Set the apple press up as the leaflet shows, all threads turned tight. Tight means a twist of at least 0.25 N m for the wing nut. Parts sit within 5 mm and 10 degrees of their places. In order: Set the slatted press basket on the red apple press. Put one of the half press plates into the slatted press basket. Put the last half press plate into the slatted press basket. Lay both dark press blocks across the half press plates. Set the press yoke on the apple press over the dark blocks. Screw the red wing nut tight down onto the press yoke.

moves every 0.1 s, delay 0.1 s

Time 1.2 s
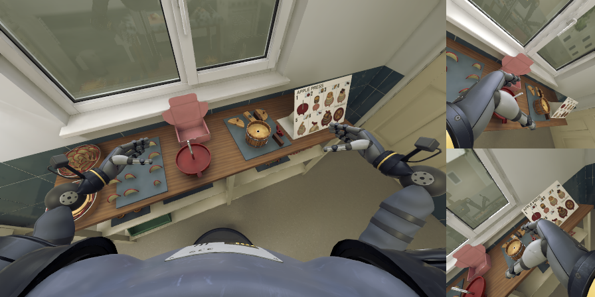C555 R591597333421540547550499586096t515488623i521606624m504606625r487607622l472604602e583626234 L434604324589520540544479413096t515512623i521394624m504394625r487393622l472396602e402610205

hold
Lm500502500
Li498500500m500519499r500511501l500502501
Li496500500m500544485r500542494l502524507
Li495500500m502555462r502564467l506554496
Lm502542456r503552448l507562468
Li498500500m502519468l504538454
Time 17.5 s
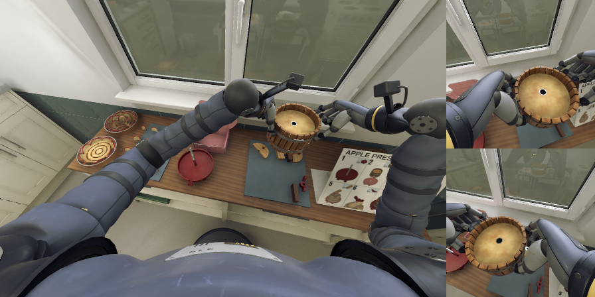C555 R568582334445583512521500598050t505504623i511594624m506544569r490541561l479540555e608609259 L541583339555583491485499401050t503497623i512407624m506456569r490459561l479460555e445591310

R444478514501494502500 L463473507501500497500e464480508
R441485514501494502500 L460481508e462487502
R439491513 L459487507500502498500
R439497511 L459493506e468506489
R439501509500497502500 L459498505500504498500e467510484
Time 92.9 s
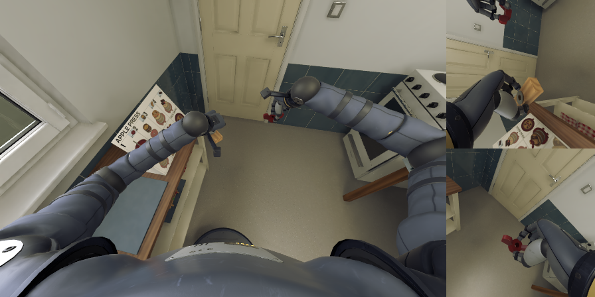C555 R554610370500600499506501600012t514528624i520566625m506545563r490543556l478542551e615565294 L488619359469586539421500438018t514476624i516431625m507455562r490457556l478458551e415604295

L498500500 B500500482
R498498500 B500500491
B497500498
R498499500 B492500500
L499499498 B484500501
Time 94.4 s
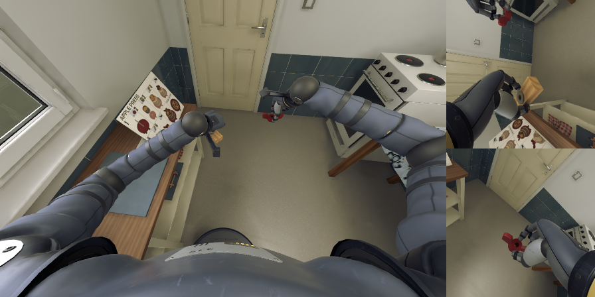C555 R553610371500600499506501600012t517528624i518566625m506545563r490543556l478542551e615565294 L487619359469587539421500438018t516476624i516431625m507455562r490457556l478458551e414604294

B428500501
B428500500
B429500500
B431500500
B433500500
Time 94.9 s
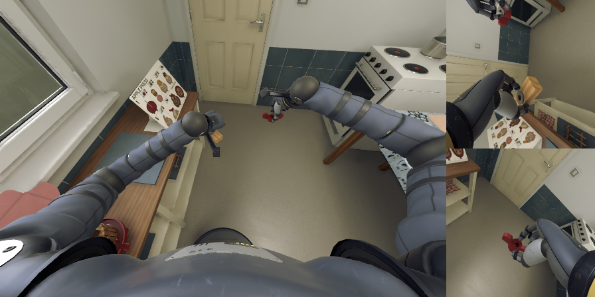C555 R554609371500600500506500600012t517528624i518566625m506545563r490543556l478542551e615565295 L487619359469586539421500438018t516476624i514431625m507455562r490457556l478458551e414604295

B436500500
Rt504526491 B440500501
B445500501
B450500500
B456500500
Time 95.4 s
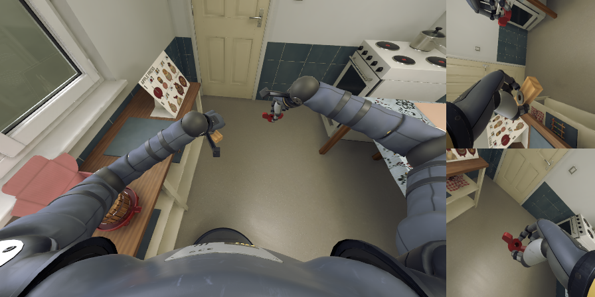C555 R553609371500600500506500600012t518528624i518566625m506545563r490543556l478542551e615565295 L487619359469586540421500438018t516476624i514431625m507455562r490457556l478458551e414604295

B463500500
B470500500
B477500500
B485500500
B493500500
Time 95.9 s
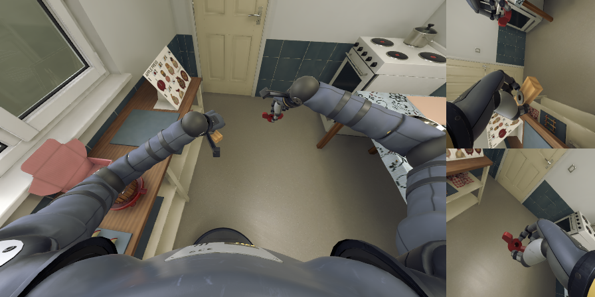C555 R554609371500600500506500600013t519528624i518566625m506545563r490543556l478542551e615565295 L487619359469586540421500438018t516476624i514431625m507455562r490457556l478458551e414604295

B498500504
B500500512
Lt501473491i505528490 B500500524
R498498499 L498499499 B500500535
B500500545
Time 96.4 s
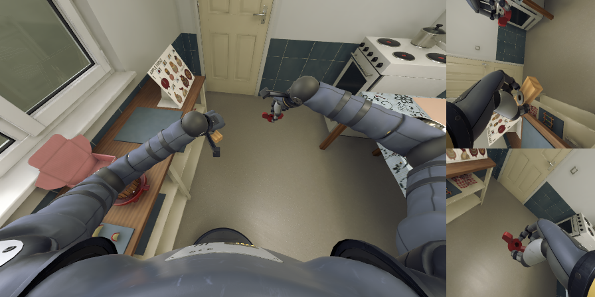C555 R553610370500600499506501600013t519528624i518566625m506545563r490543556l478542551e614565294 L487619359469586539421500438018t515476624i514431625m507455562r490457556l478458551e414603294

R497498500 B500500554
R498500501500499500500 L499500500 B500500562
R499500500 L499500500 B500500568
B500500573
R499498499 B500500577
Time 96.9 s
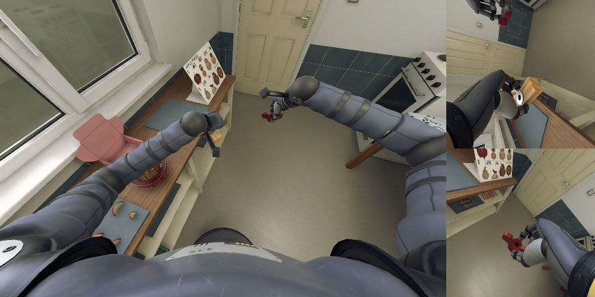C555 R553610371500600499506501600013t519528624i518566625m506545563r490543556l478542551e614565294 L487619359469586539421500438018t514476624i515431625m507455562r490457556l478458551e414603294

B500500579
B500500579
L500500499500499500500 B500500578
L500499499 B500500575
L500499499 B500500571
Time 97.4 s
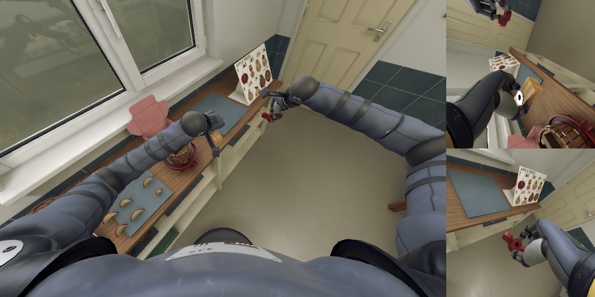C555 R553610371500600499506501600013t519528624i518566625m506545563r490543556l478542551e615565295 L487619359469587539422500438018t514476624i515431625m507455562r490457556l478458551e414604294

B500500565
B500500557
B500500548
B500500539
R502499499 L502499499 B500500529
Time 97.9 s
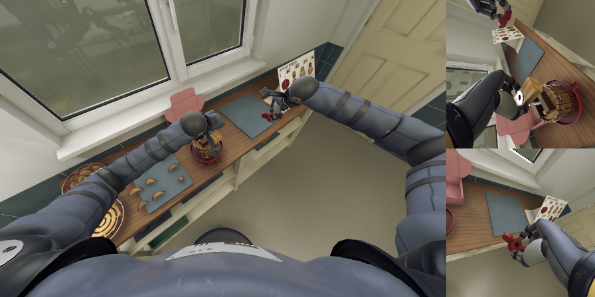C555 R553609371500600499506501600013t519528624i518566625m506545563r490543556l478542551e615565295 L487619359469587539422500438018t514476624i515431625m507455562r490457556l478458551e415604294

B500500518
L502499500 B500500507
R502499499t501526490 L502500500500501500500
hold
hold
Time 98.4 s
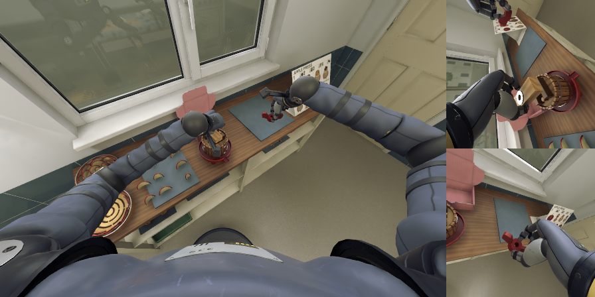C555 R554609371500600499506501600013t519528624i518566625m506545563r490543556l478542551e615565294 L487619359469587539422500438018t514476624i515431625m507455562r490457556l478458551e415604295

R499499499
hold
hold
hold
L500505511500501500500
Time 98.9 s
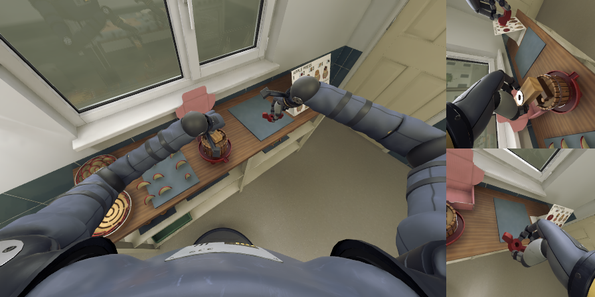C555 R554609371500600499506501600012t518528624i518566625m506545563r490543556l478542551e615565294 L487619359469587539421500438018t514476624i515431625m507455562r490457556l478458551e415604294

L501512523499502500500
L501517532498503500500
L500518536498503501500
L500517528
L501514515500501500500
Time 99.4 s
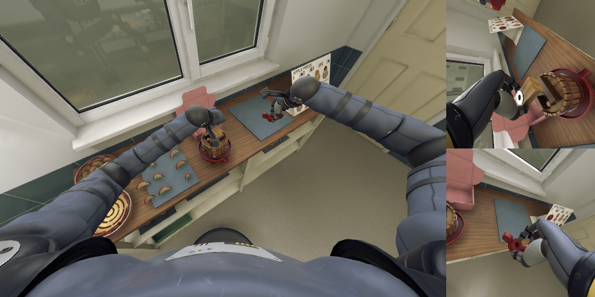C555 R554609370500600499506501600012t518528624i518566625m506545563r490543556l478542551e615565294 L488627373470587538419497441018t514476624i515431625m507455562r490457556l478458551e418602297

L500508505
hold
hold
hold
L500500500
L500502500501500499500
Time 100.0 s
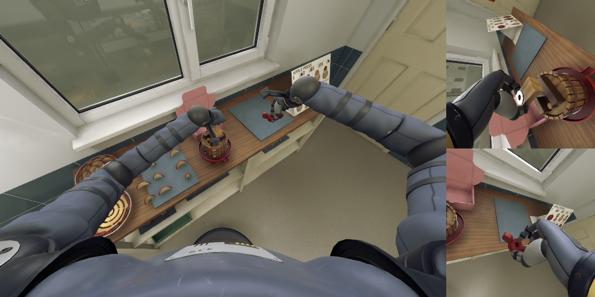C555 R554609371500600499506501600012t518528624i518566625m506545563r490543556l478542551e615565294 L488630376470587538419497442018t514476624i515431625m507455562r490457556l478458551e419602298

L501504500501499497500
L501504500501498497500
L500505500
L500506499
L500506499t504473491
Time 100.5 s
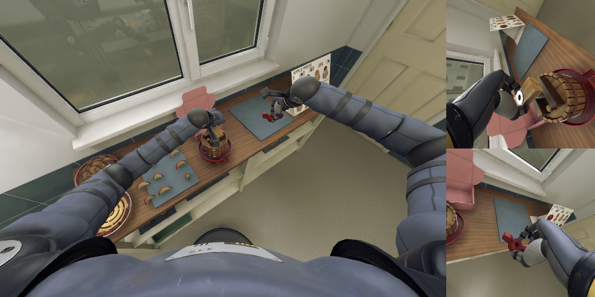C555 R554609371500600499506501600012t518528624i518566625m506545563r490543556l478542551e615565294 L488632376472588539420501440018t514476624i515431625m507455562r490457556l478458551e419603297

L500505499
L500505500
L500505500
L500505499
L500505499
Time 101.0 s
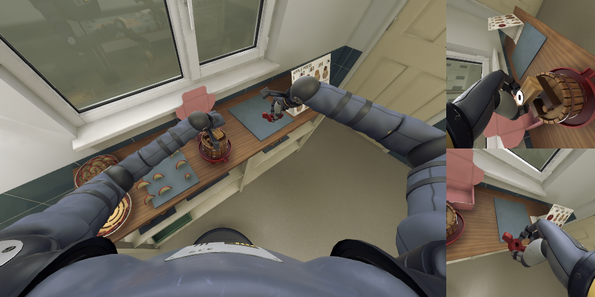C555 R554609371500600499506501600012t518528624i518566625m506545563r490543556l478542551e615565294 L488635376472588539420501440018t515476624i515431625m507455562r490457556l478458551e419605296

L500505500
L500505500
L500505499
L500505499
L500505500
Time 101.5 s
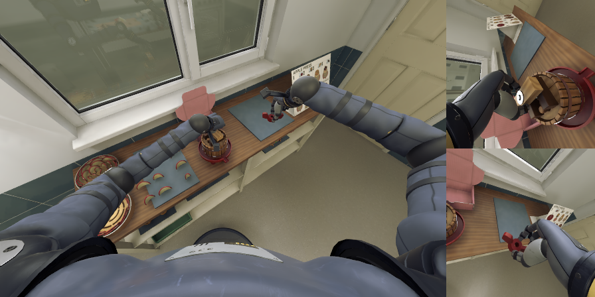C555 R554609371500600499506501600012t518528624i518566625m506545563r490543556l478542551e615565294 L488638376472588539420501441018t515476624i515431625m507455562r490457556l478458551e419605295

L500505500
L500505499
L500504499
hold
hold
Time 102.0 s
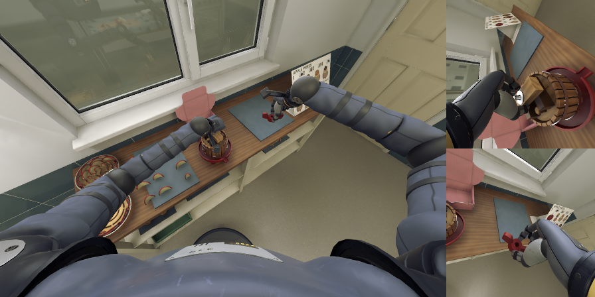C555 R554609371500600499506501600012t518528624i518566625m506545563r490543556l478542551e615565294 L488641376472588539420501440018t515476624i515431625m507455562r490457556l478458551e420606294

Lt502474492i504527491
Lt501487497i502513497
Lt501500500i500499500
L499501500t500502500i500498500
Lt500503500i500497500
Lt500503500i500497500
Lt500506500i500495500m500501503r500502502l500501502
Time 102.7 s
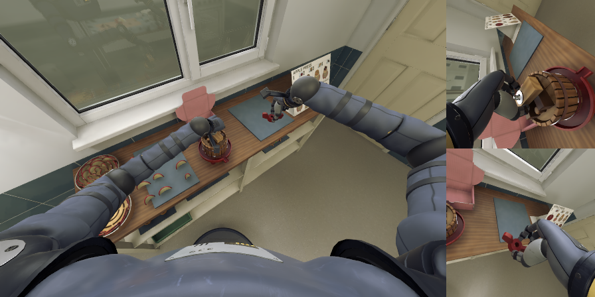C555 R554609371500600499506501600012t518528624i518566625m506545563r490543556l478542551e615565294 L488641376472588539420501440021t515478624i515428626m507455562r490457556l478458551e420606294

Lt500504500i500497500m500502507r500501504l500501503
Lm500501509r500502507l501502506
Lm500501507r500501506l501501503
Lm499500505r500500504
R493501502500496500500 L501493499r500500502l500500502
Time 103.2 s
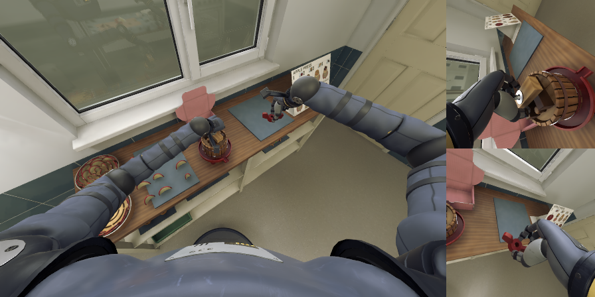C555 R554609371500600499506501600012t518528624i518566625m506545563r490543556l478542551e615565294 L488642376472588539420501440027t515483624i515424626m507457571r490459562l478460556e420606294

R482503505500490500500 L502483497r500500502
R468505509500483500500 L496475494498497498500m500499501
R457506511500477501500 L486471491495492497500r500500502l500500502
R452505511501473501500 L470476487493486494500r500501501
R453503509501472500500 L454485484490480490500
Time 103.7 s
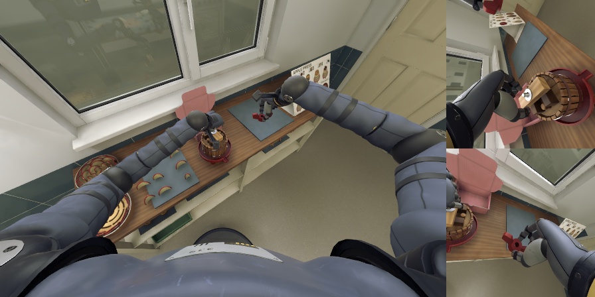C555 R541612374500600499482501598012t518528624i518566625m506545563r490543556l478542551e609567300 L486632373472590535423501436028t515483624i515424626m506456574r490459565l478460558e418605295

R454502507501472500500e476499518 L444491480489476487500
R455504504500471501500 L441490478490475486500l501501501
R457507503500471501500 L442486478491475485500
R457510503501472501500 L444482480492475485500e465494473
R458514502501472501500 L447481481494475484500
